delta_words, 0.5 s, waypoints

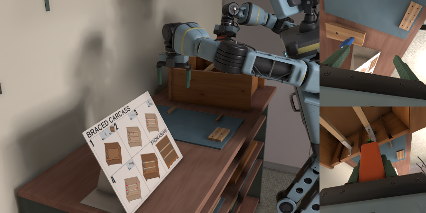R 307 448 1951, -25 91 -32, 78 0 -63, 42. L 45 477 1486, -1 100 -1, 92 1 -40, 110. Base. Camera 750, -1 36 93, 100 2 0

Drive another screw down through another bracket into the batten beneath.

R down 3 away 1 tipaway 0 close 10 L right 0
